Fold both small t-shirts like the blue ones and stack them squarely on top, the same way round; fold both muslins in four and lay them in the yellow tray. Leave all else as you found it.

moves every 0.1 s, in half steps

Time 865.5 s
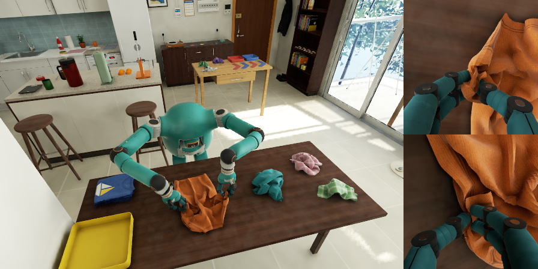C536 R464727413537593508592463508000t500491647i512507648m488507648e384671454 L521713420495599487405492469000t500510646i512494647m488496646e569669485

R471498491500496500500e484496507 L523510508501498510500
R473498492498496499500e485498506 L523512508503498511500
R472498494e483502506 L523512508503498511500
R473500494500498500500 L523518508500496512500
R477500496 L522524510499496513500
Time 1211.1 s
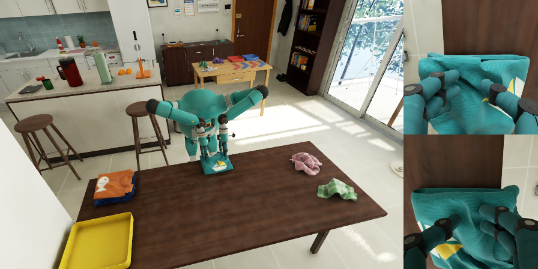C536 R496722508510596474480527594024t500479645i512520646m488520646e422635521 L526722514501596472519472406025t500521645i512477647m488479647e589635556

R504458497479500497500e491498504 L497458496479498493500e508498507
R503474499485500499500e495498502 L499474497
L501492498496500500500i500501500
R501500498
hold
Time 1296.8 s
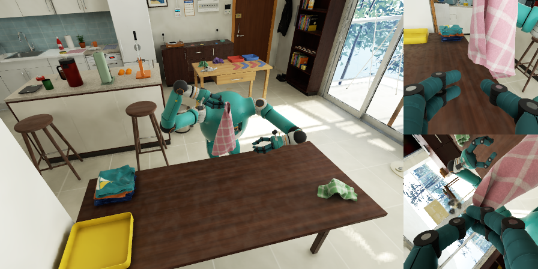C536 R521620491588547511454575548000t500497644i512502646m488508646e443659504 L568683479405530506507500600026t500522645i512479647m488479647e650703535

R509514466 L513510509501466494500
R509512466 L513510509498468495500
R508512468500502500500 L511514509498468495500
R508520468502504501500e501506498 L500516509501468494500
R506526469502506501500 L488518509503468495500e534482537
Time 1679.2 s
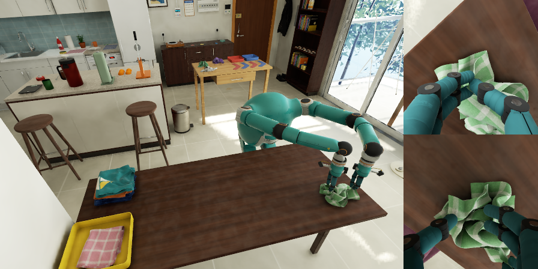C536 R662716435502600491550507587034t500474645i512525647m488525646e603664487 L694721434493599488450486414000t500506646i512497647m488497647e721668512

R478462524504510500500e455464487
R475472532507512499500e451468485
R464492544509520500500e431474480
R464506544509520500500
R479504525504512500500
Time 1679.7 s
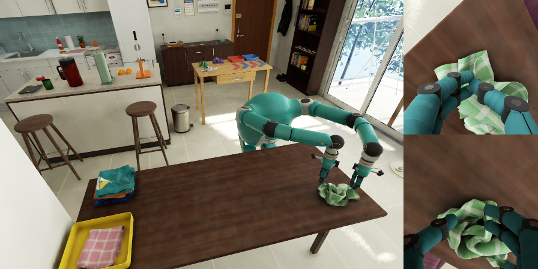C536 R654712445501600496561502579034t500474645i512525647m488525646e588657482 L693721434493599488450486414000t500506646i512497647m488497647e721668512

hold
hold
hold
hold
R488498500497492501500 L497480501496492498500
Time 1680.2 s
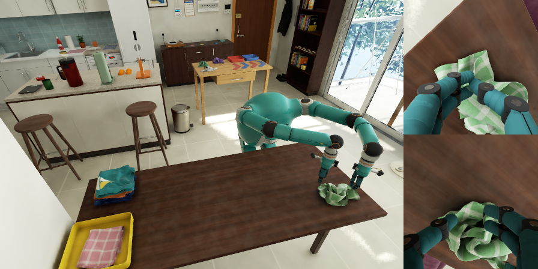C536 R654712445501600497561502579034t500474645i512525647m488525646e587657481 L693721434493599488451486414000t500506646i512497647m488497647e721668512

R477494504496486500500 L494462503493486496500
R470490504494482499500 L491452504491484495500
R471490502493482501500 L491456504492484493500
R473492503493482501500 L494456503494482494500e500468509
R473492503493482501500 L494456503493482496500
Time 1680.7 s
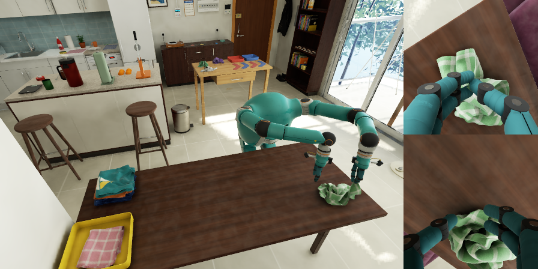C536 R646710446502599490548508588034t500474645i512525647m488525646e577654480 L692708434500598480464481409000t500506646i512497647m488497647e722661514

R473490503493484501500 L492454502493484496500
R475490504493484501500 L491456504494484494500
R477492501495482502500 L492456507493484496500
R478494495496482503500 L492456507493484501500
R481496494496484503500 L493454508492486502500
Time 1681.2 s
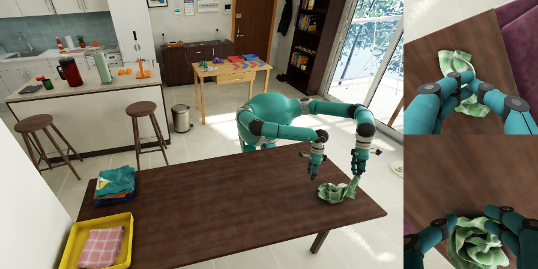C536 R640708446503599485533514593034t500474645i512525647m488525646e568652479 L689696436505596474477476406000t500506646i512497647m488497647e722654516

R481496494496484503500 L493454508492486502500
R481494494495482502500e478492502 L493452508492486502500
R481494494495482502500e477490504 L492454507494486503500
R481494494496484503500 L492454507494486503500
R482496492496484503500 L493458508494486503500
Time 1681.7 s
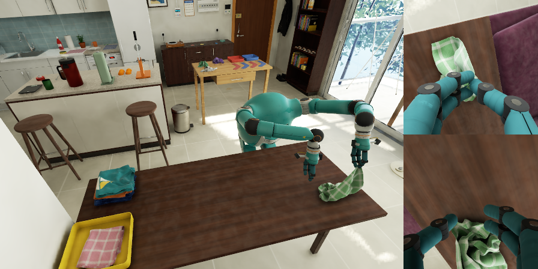C536 R635706444504598481518518597034t500474645i512525647m488525646e563650480 L687684438507594468490469406000t500506646i512497647m488497647e722649518

R489496496 L495472504495492502500
hold
hold
hold
hold
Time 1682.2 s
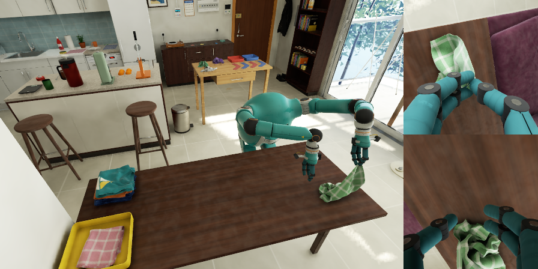C536 R634706444504598480515519597034t500474645i512525647m488525646e561650480 L687681438507594467493467406000t500506646i512497647m488497647e722647519

hold
hold
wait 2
L499486497497496501500
L497470496493494501500
L497462496493494501500
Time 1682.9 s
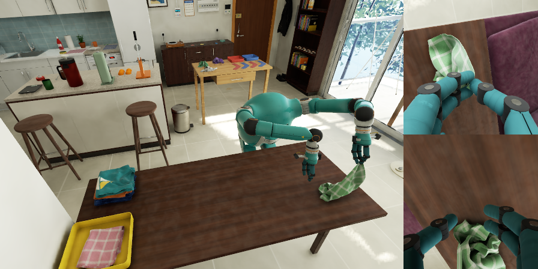C536 R634706444504598480515519597034t500474645i512525647m488525646e561650480 L687677437508593464495464407000t500506646i512497647m488497647e721646519

L498464495493496501500
L499466493493496501500
L498464495493494501500
L498464495493494501500
L498466495493494501500t500486493
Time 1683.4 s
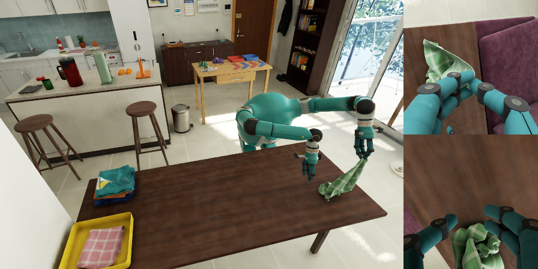C536 R634706444504598480515519597034t500474645i512525647m488525646e561650480 L687668436509590458500458409000t500506646i512497647m488497647e719642519

L499480497
L498494499
hold
hold
hold
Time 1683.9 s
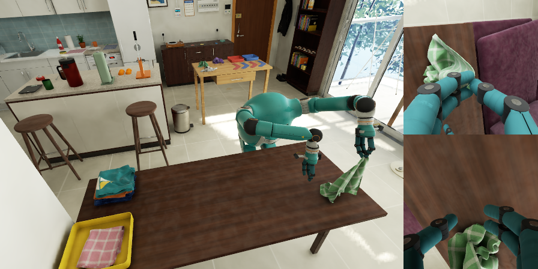C536 R634706444504598480515519597034t500474645i512525647m488525646e561650480 L686666436509590458501457410000t500506646i512497647m488497647e718641519

hold
hold
hold
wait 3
R483496514501492503500 L484484507495496502500
R464490528503486504500 L468468512492494502500e492478507
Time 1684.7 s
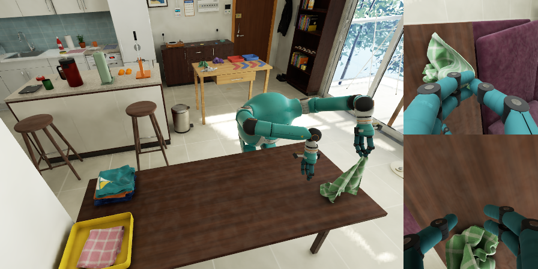C536 R631706445504598480511519598034t500474645i512525647m488525646e560650480 L684664436509589456503455411000t500506646i512497647m488497647e718641520

R456486535504486502500 L459460516492492502500e485474506
R457488536504486502500 L459464516492492502500e485478506
R458490534503484504500 L462466515492492502500
R459488532503484504500 L463466518492492502500
R462488527503488504500 L464470528494494503500
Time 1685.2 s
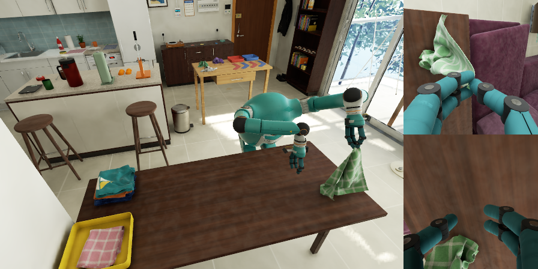C536 R620702455504598483497517598034t500474645i512525647m488525646e546648483 L674654441511586450510449415000t500506646i512497647m488497647e714635521

R466490520504490502500 L466478536496496503500
R468490517504490502500 L469482540499496502500
R466492516504490502500 L469482540499496502500
R468492517503492504500e470492513 L467482539499496502500
R468492517503492504500e472490514 L469484540501496503500
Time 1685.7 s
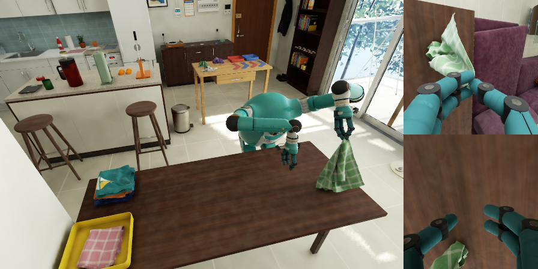C536 R611700459503599485488515598034t500474645i512525647m488525646e538647486 L665649452511585448514447416000t500506646i512497647m488497647e713631523

R468490517504492502500 L468482542498496504500
R469492515504492502500 L470484538499496502500
R481496510502494501500 L480490523
hold
R500500500
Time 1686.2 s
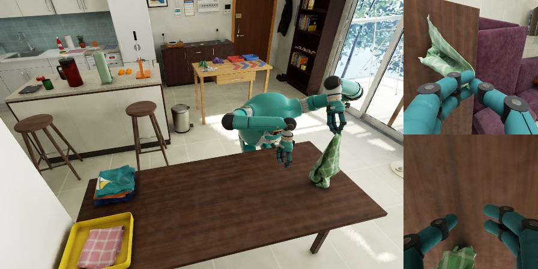C536 R606699462503599487483514598034t500474645i512525647m488525646e532646488 L660646458511585448517447417000t500506646i512497647m488497647e712627525

hold
hold
R500500500
hold
hold
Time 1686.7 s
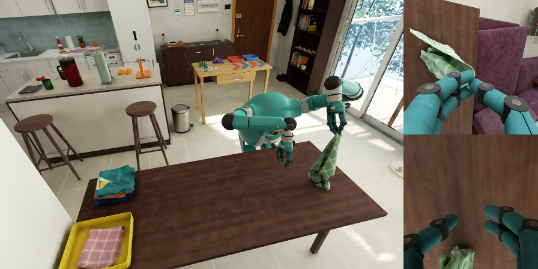C536 R606699462503599487483514598034t500474645i512525647m488525646e532646488 L660646458511585448517447417000t500506646i512497647m488497647e712628525

hold
hold
hold
hold
hold
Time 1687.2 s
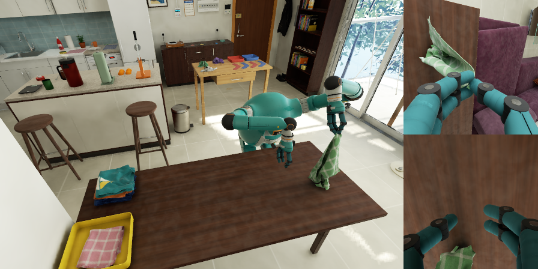C536 R606699462503599487483514598034t500474645i512525647m488525646e532646488 L660646458511585448517447417000t500506646i512497647m488497647e712628525

hold
hold
hold
hold
hold
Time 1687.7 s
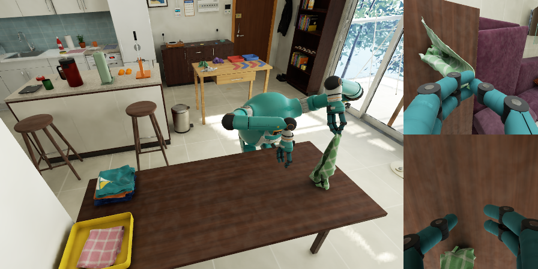C536 R606699462503599487483514598034t500474645i512525647m488525646e532646488 L660646458511585448517447417000t500506646i512497647m488497647e712628525

hold
hold
hold
hold
hold
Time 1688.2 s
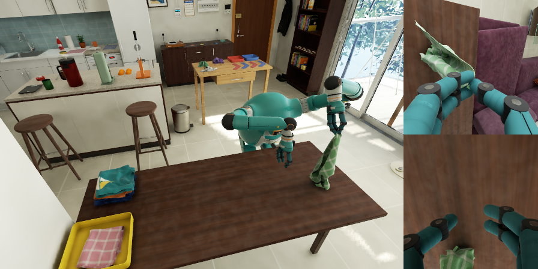C536 R606699462503599487483514598034t500474645i512525647m488525646e532646488 L660646458511585448517447417000t500506646i512497647m488497647e712628525

hold
hold
hold
hold
hold
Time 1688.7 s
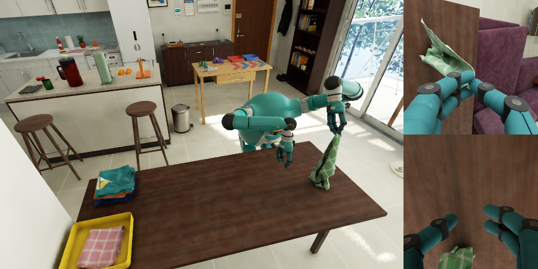C536 R606699462503599487483514598034t500474645i512525647m488525646e532646488 L660646458511585448517447417000t500506646i512497647m488497647e712628525

hold
hold
hold
hold
hold
hold
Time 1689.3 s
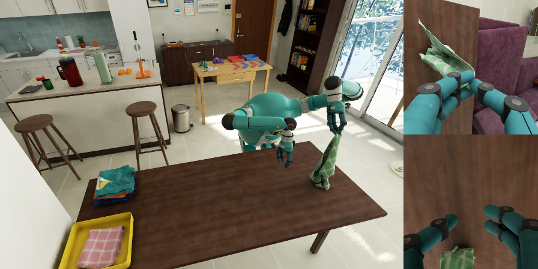C536 R606699462503599487483514598034t500474645i512525647m488525646e532646488 L660646458511585448517447417000t500506646i512497647m488497647e712628525

hold
hold
hold
hold
hold
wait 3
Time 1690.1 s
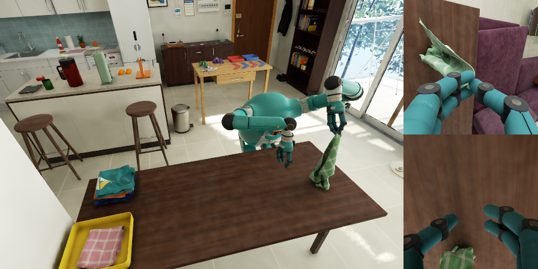C536 R606699462503599487483514598034t500474645i512525647m488525646e532646488 L660646458511585448517447417000t500506646i512497647m488497647e712628525

hold
hold
hold
hold
R506506497503498486500 L500498500500510496500
R514512492509496471500 L499498502504522489500
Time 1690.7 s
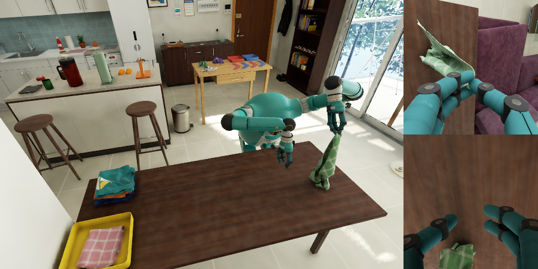C536 R607699462510599488483513598034t500474645i512525647m488525646e531647489 L660646458510585448511447416000t500506646i512497647m488497647e712628525

R515514490512496466500 L499500502505526487500
R516514491510498465500 L499500502505526487500
R518516492510498465500 L502498501506526485500
R518516492510496465500 L502498501506526485500
R516516491510496465500e471524511 L499498502505526487500
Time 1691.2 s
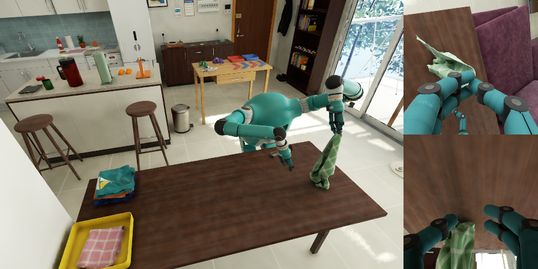C536 R612703460541591500483508598034t500474645i512525647m488525646e522656490 L660646459510586450483452414000t500506646i512497647m488497647e711628524

R516514491510496465500 L499500502505526487500
R516514491510496465500 L499498502506526485500
R516516491510496465500 L500498500506526485500
R516518491510498465500 L500498500505526487500
R517518494509498466500 L499500502505526487500
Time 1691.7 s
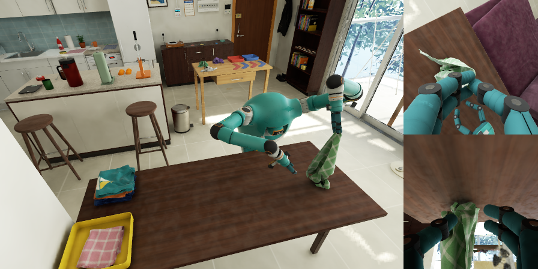C536 R618707457568573510482504598034t500474645i512525647m488525646e516664492 L660646459509587452457460419000t500506646i512498647m488497647e711628524

R517516494509496466500 L499500502505526487500
R518516492510496465500 L499498502506526485500
R518518492512496466500 L500498500504526484500
R518518492511496467500 L500498500503524486500
R512512495507498479500 L502500501502516492500
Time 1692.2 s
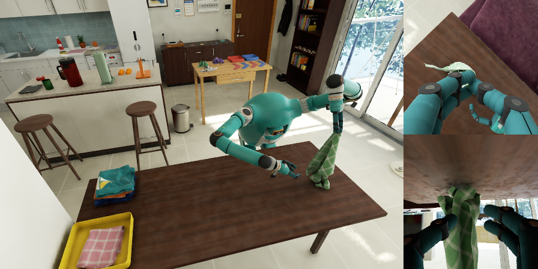C536 R623710455586548519479500598034t500474645i512525647m488525646e515678491 L660645459510588454435471430000t500506646i512498647m488497647e710628523

hold
hold
hold
hold
hold
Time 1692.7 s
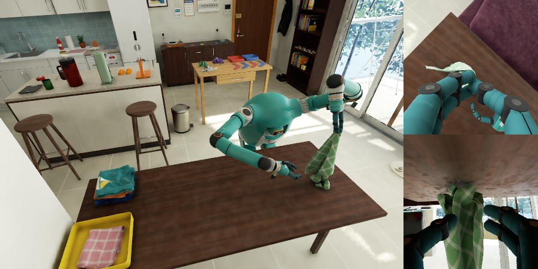C536 R623710455586547519479500598034t500474645i512525647m488525646e515679491 L660646459510588454434471431000t500506646i512498647m488497647e710628523

hold
hold
R518504510e507518495
R536510518e515528490
R545514522e517530489
R541510520e517526489 L500500500
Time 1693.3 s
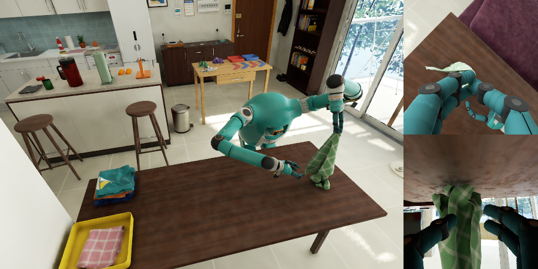C536 R629712458586547519479500598034t500474645i512525647m488525646e517684490 L660646459510588454434471431000t500506646i512498647m488497647e710628523

R525506512 Le498494504
hold
hold
R500500500
hold
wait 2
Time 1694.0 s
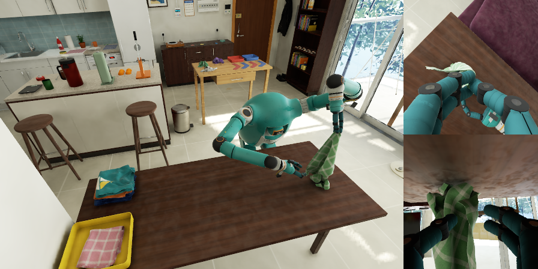C536 R632713460586547519479500598034t500474645i512525647m488525646e519686489 L660646459510588454434471431000t500506646i512498647m488497647e710628524

hold
hold
hold
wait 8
R519500503
R537498507
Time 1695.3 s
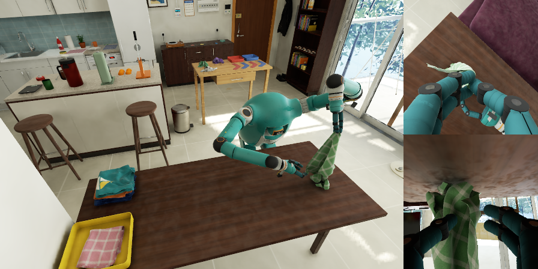C536 R635713460586547519479500598034t500474645i512525647m488525646e520686488 L660646459510588454434471431000t500506646i512498647m488497647e710628524

R547498510
R545498509 L500500500
R544500511
R541498509
R527498506
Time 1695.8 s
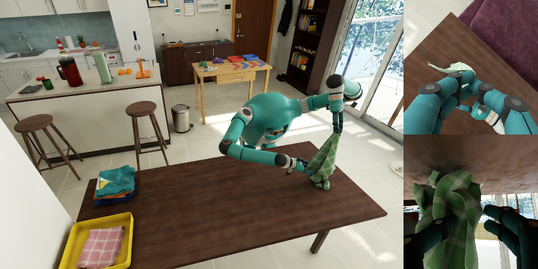C536 R646712463586547519479500598034t500474645i512525647m488525646e528687484 L660646459510588454434471431000t500506646i512498647m488497647e710628524

hold
hold
hold
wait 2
R496500500t500504500i500496500m500496500
R494500499t500505500i500495500
